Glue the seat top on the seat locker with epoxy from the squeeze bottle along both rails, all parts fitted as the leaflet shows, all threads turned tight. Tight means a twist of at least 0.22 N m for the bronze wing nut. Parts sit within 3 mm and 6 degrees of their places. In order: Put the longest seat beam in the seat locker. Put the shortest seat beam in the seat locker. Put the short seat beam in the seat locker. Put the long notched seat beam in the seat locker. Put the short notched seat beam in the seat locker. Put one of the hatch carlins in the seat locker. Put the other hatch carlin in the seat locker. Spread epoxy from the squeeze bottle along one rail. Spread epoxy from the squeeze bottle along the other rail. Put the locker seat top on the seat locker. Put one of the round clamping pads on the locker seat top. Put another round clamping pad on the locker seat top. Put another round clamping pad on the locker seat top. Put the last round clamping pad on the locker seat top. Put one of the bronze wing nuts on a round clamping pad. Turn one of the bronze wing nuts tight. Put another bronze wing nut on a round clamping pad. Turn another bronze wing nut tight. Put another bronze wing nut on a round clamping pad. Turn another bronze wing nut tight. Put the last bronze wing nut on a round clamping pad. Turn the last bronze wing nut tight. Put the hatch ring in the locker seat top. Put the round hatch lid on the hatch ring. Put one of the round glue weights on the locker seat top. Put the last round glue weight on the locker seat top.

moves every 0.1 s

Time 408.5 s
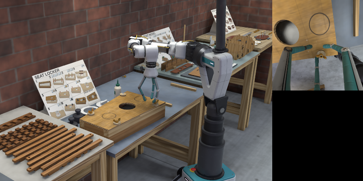C522 R523709738500600499600500507048t500471699i526515700m470513700e503647824

R527499522500580500500m508497498
R532499516501576500500e505494511
R527499509501556499500m509498499
R517499505501533499500m510499499
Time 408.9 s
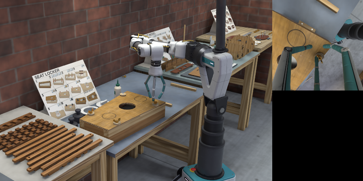C522 R530709744499600500575500434047t500471699i526515700m471512699e504646828

Rm510500499
R504499501m508502499
hold
Rm505502499
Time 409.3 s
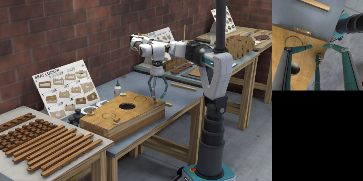C522 R532709745500600500566500425044t500471699i526515700m477512699e504645828

Rm504503499
R500498499500493500500m503503499
R493495500500472500500
R486491500500450500500m502503500
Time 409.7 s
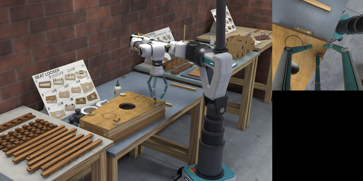C522 R531709745500600500571500429044t500471699i526515700m478513698e504646828

R481487498500433500500m501504500
R480486493500425500500m499503501e500501502
R484488483500422500500m498502501e494501490
R490491474499421500500m496499501e491499479
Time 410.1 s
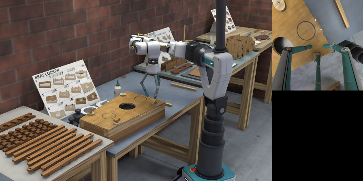C522 R526706743501600500600499495045t500471699i526515700m478517699e504646828

R500495469499420501500m497498500
R508497469499420501500
R517498472500420501500
R522499476500421501500
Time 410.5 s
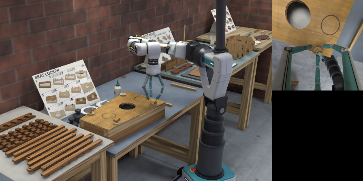C522 R526704734500600500570500571046t500471699i526515700m475515699e500646817

R527499482500421500500
R530499488500421500500e494503479
R530499496500421500500
R529499503500421500500
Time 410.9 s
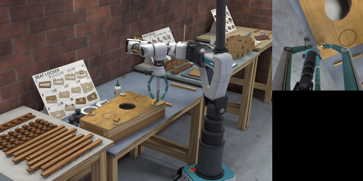C522 R534704730500600501494499600046t500471699i526515700m475515699e498648808

R525499510500421500500
R519499515500421499500
R509500516500421499500
R499502516500421499500e506511524
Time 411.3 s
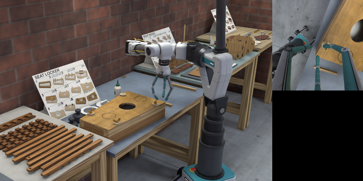C522 R540704734500600500422500563046t500471699i526515700m475515699e498650808

R491506514500421500500e507512526
R487509511500421500500e507513527
R485512508500421500500e508514522
R485512503500434500500
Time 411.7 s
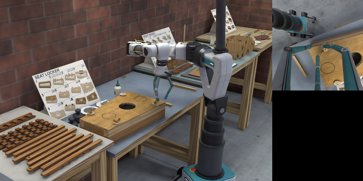C522 R537707738500600500401500484046t500471699i526515700m475515699e499654815

R490509497500476500500
R495506492500521500500
R498502490500555501500
R498501491500571501500
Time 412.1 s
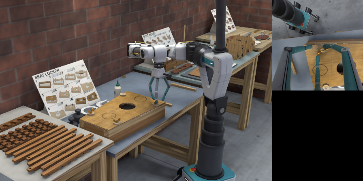C522 R534710736500600500402500479046t500471699i526515700m475515699e500656815

R498499494500577501500e500496499
R499499497500579500500e501495504
R501499500500579500500i499503500
R504499501500579500500i498504500
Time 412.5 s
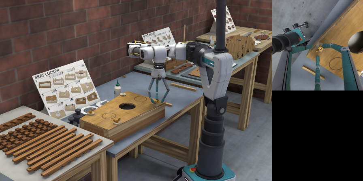C522 R533710735500600500418500557046t500471699i527511700m475515699e499655814

R507499500500579500500i498505499
R510499497500580500500i497506499e499496499
R511499493500580500500e498495492
R511499489500580500500i495506500e497494487
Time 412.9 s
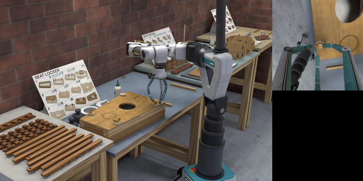C522 R535710734500600500487500599047t500471699i528514699m475515699e499654813

R508499484500579500500e496495484
R504500480500579500500i494504500e496496481
R498500477500579500500e496495482
R491500477500579500500i493501499
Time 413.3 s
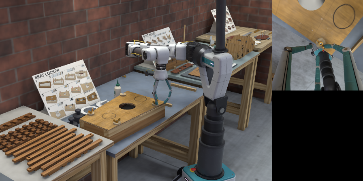C522 R536710729500600500565500576048t500471699i528519700m475515699e497652807

R483499480500580500500i493499499
R477499485500580500500i493497499
R471499493500580500500i493496499
R469499502500579500500i494495499
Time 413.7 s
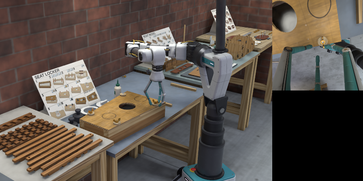C522 R530710724500600500600500502047t500471699i526519700m475515699e497651805

R469499512500579501500i494495499
R475498516500565501500i495494499e507497532
R486494508500524501500e504495517
R499489496500479500500i496493498e500494500
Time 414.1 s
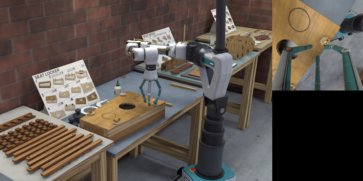C522 R521710728500600500578500437046t500471699i524518700m475515699e499650812

R510485486500444500500
R517485485500428500500i499493499
R524488493500423500500i501496500
R528491502500422500500i504502501
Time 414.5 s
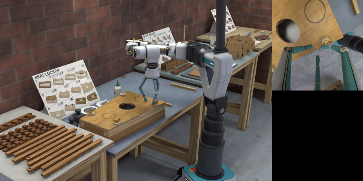C522 R525706724500600500600500495042t500471699i521511698m475515699e497649807

R528495513500421500500i504504501
R525497521500421500500
R518498527500421500500e506504524
R511499530500421500500
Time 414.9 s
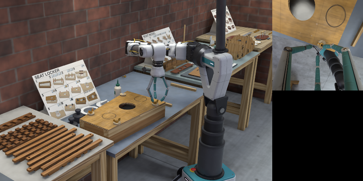C522 R532705729500600500571500571045t500471699i525514699m475515699e498650808

R504499530500421500500
R497499529500420500500
R490499525500420500500
R485499521500420500500
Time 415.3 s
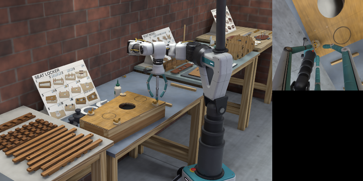C522 R532705738500600500494500600045t500471699i525514699m475515699e501652818

R482499515500421500500e511505526
R481499507501421500500e507496520
R483500498501421500500e503491509
R488502489500421500500e499495498
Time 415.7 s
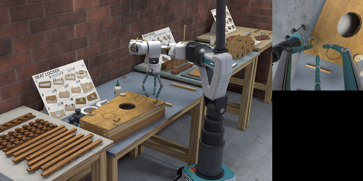C522 R526705742500600500422500563045t500471699i525514699m475515699e503652824

R493505483500421500500e496501491
R498509481500420500500e495507486
R503512481500420501500e495510483
R507512483500433501500e495510486
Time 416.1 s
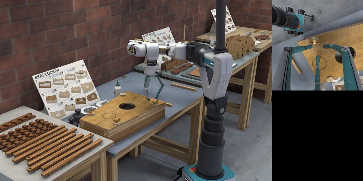C522 R524707737500600501401500484045t500471699i525514699m475515699e501653819

R510510489499471501500e498508491
R512506495500511500500e499504498
R511502497500542500500
R509500497500557500500
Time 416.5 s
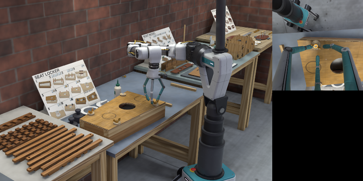C522 R527710735500600500404500471044t500472699i525514699m475515699e500655816

R505500495500562500500t500498500
R500500495500563500500
R495499497499564500500
R492499501500564500500e503497512
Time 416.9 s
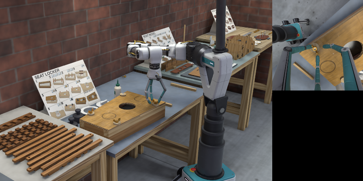C522 R527710734500600501407500536046t500470699i525514699m475515699e500655815

R491499507500564501500t500499500
R492499510500559500500
R495499509500542501500t500501500
hold
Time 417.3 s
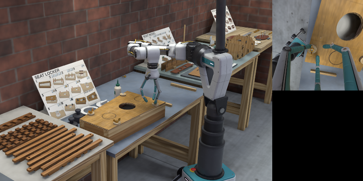C522 R525710736501600500445500583047t500468699i525514699m475515699e501654819

Rt500503500
Rt500504500
R501499500500501500500
Rt500504500
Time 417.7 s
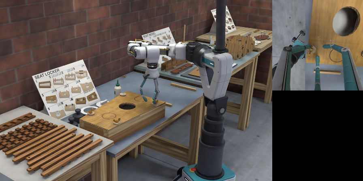C522 R524710736500600500452500588047t500469700i525514699m475515699e501654820

R501499500t500504500
R501499501500503500500
R501500503500509500500t500504499
R501500505500516500500
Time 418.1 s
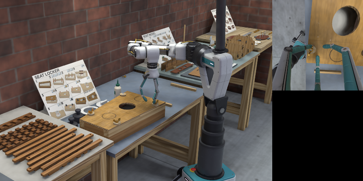C522 R524710737500600500454500589046t500470700i525514699m475515699e501654820

R502500506500520500500t500504499
R503500506500522500500
R504500506500523500500
R504499506500523500500
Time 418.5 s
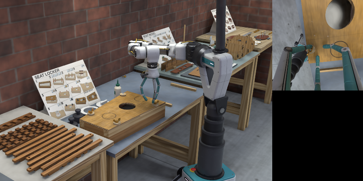C522 R525710738500600500475501597046t500471700i525514699m475515699e502654823

R505499505501523500500
R505499505501523500500
R506499505501523500500
R506499505500523500500
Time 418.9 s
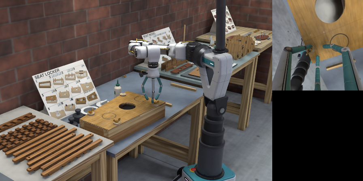C522 R526710740500600500499500600046t500470700i525514699m475515699e503654824

R507499504500524500500e503497508
R508499504500525500500
R508499503500527500500t500504498
R509499503500528500500t500505498
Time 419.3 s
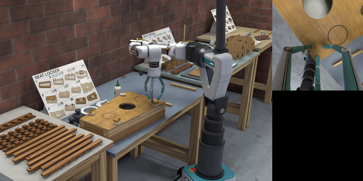C522 R528710741500600500525500597047t500469700i525514699m475515699e503653825

R509499502500529500500
R510499502501530500500t500507499
R510499501501530500500
R501499500500500500500t500508499
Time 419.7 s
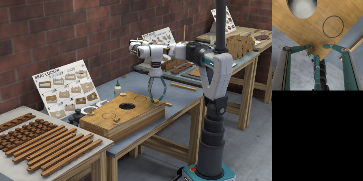C522 R530710741500600500554500584047t500468700i525514699m475515699e503653825

R499499500
Rt500509499
Rt500508499
hold
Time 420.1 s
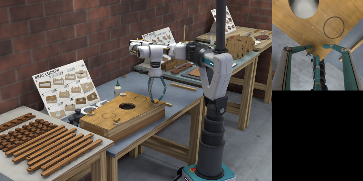C522 R529710741500600499547501588046t500470700i525514699m475515699e503653825

hold
Rt500508498
R503499501501503500500
R506499501501509501500
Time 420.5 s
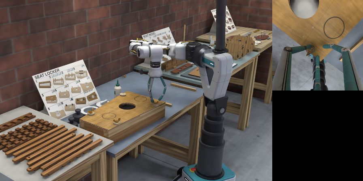C522 R529710741500600499548500588046t500470699i525514699m475515699e503653825

R508499501501515501500
R510499501501518501500
R511499502501520500500
R510499503501516500500
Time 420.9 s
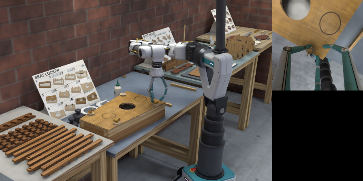C522 R531710741499600500564501577047t500468700i525514699m475515699e502653823

R510499504
R509499505t500511498
R509499506t500513498
R509499506
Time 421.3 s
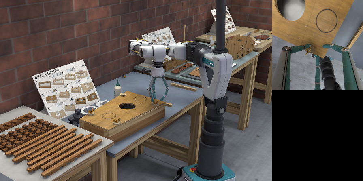C522 R532710742499600500569501573049t500465700i525514699m475515699e502653824

R509499507t500516497
R509500507t500518496
R510500507t500520496
R510500508t500522496
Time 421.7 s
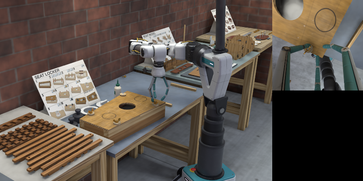C522 R533710743499600500569501573051t500463701i525514699m475515699e503653825

R511499508t500524495
R512499509t500526495
R512500509t500528494
hold
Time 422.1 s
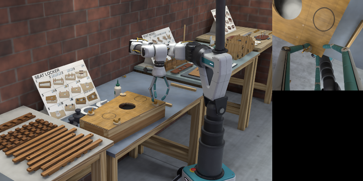C522 R534710744498600499569502572052t500461701i525514699m475515699e503653826

R510500507t500530493
R502499499501499499500
R502499499
hold
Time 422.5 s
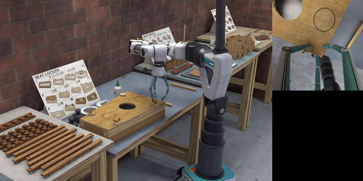C522 R533710743499600499569502572050t500464700i525514699m475515699e503653825

hold
hold
hold
R505499501501499498500
R503499499
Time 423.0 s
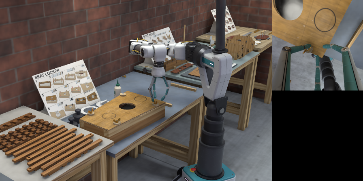C522 R533710743499600499569501572048t500466700i525514699m475515699e503653825

R501496496
R500491495502499498500
R501481496
R502471499501498499500t500517495i503502500m497502500
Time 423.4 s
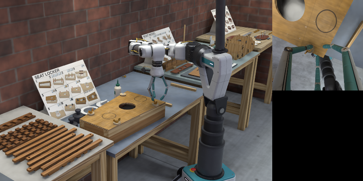C522 R532708742501600501569499572044t500474699i525514699m475515699e502653823

R497464507t500514495
R488465517500496500500t500504498i502501500m499501500
R470478533500495500500t500481504i505503500m495502500
R458493550500493500500t500484505i499500500m501499500
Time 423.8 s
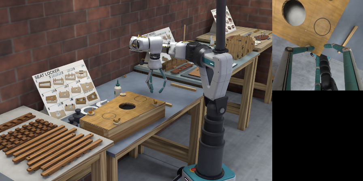C522 R527699748501600501566499575050t500474698i530517699m470517699e504649827

R456505567500491500500t500484503i503502500m497502500
R461510577500490500500t500493501i501500500m499501500
R470512584500490500500t500490500i507503500m493504500
R479512587501490501500t500497500i502501500m498501500
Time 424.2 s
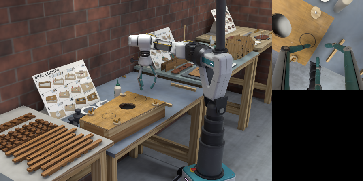C522 R514702771502600500558499581064t500461699i533519699m467519699e520651852

R489512589501490501500t500494500i505503500m494503500
R497511590501490501500t500497500i503502500m497501500
R503512590501490501500t500492500i507504500m493504500e602486556
R508512590501490501500t500498500i502502500m498501500
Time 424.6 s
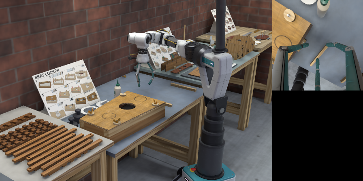C522 R512706799501600501550499587077t500455699i538522699m461522699e548648874

R510513590501490500500t500494500i506504500m494504500
R509514590500491500500t500498500i503502500m497502500
R503514590500491500500t500492500i507504500m493504500e585491515
R496514590500491501500t500498500i502501500m498501500e568494507
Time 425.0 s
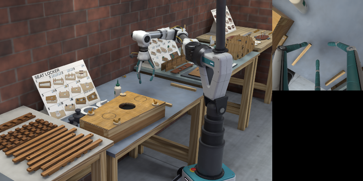C522 R514711826501600501541499591089t500449699i544526699m456525699e578644883

R489514590501490501500t500493500i506503500m494503500e552499504
R485514590501490501500t500498500i502501500m498501500e537499501
R484514590501490500500t500493500i507504500m494504500e524498500
R484514590501490500500t500489500i510506500m490506500e515500500
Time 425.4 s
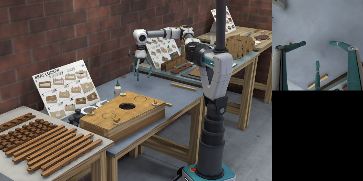C522 R509716854501600500531499595102t500443699i550529699m451529699e592643884

R484514589501490500500t500485500i514508500m486508500e506500500
R484514589501490501500t500484500i514508500m485508500e500502500
R484513589501490501500t500484500i514508500m486508500e492503500
R484514589501490501500t500484500i514508500m486508500e486505500
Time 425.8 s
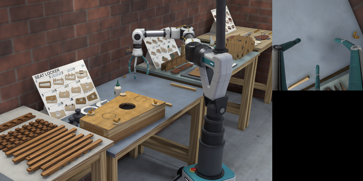C522 R504720882501600500521500598146t500420700i569540700m431539700e593643884

R484517584501491501500t500484500i515508500m486509500e480507500
R486521578501491501500t500487500i512507500m488507500e474509500
R488525563502492501500t500492500e473511500
R491526548502494501500
